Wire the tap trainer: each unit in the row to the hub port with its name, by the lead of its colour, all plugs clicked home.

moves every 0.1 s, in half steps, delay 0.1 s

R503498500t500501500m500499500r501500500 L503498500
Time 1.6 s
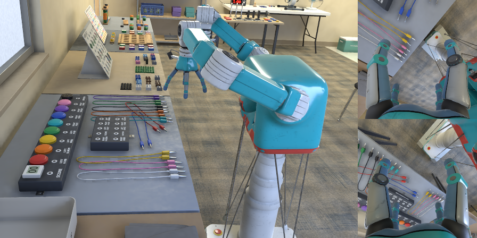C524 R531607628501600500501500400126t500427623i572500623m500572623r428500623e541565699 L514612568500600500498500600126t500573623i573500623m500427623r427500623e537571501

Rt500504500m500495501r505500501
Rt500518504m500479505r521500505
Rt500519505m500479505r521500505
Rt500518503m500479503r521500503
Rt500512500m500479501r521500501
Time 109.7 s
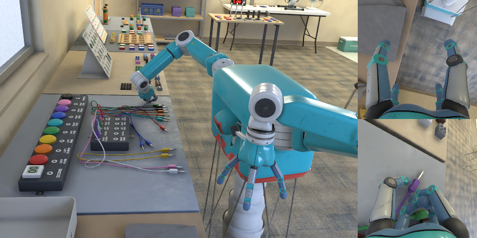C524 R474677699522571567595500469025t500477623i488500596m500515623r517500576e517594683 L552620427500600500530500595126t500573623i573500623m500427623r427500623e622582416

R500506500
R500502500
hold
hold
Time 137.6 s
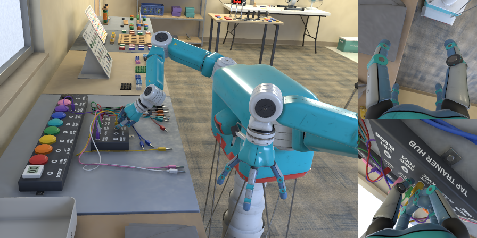C524 R449667598432572514490509401023t500479629i488500596m500516623r518500576e488591653 L552620427500600500530500596126t500573623i573500623m500427623r427500623e622582416

R503496500t500486499m500501501
Rt500493499m500498500
Rt500501498m500496499
Rt500505498
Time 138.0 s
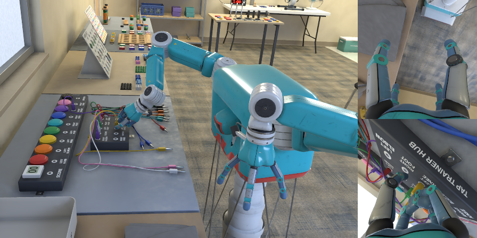C524 R449667598432572514490510401038t500466628i488500596m500518624r518500576e488591653 L552620427500600500530500596126t500573623i573500623m500427623r427500623e622582416

Rt500506497
Rt500506497m500496499
Rt500503498m500494498
Rm500493498
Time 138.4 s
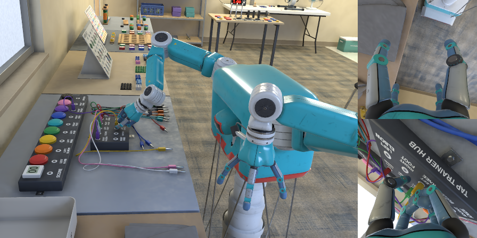C524 R449667598432572514490510401029t500474624i488500596m500516624r518500576e488591653 L552620427500600500530500595126t500573623i573500623m500427623r427500623e622582416

R506494500m500492497
R526470491m500492497e502480493
R548444480499502498500m500492496e504464489
R552436477498508491500t500501500m500496498
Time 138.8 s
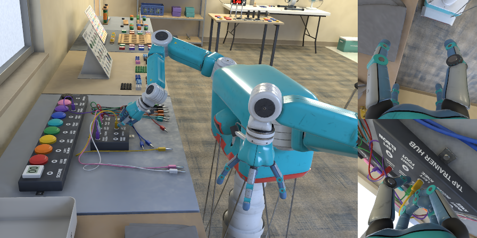C524 R452663597432572514489510401023t500474624i488500596m500511622r518500576e488590652 L552620427500600500530500595126t500573623i573500623m500427623r427500623e622582416

R540444482494514481500t500502499m500503501
R522458489494518474500m500506502
R513468494491520471500m500506502
R509474495490522469500
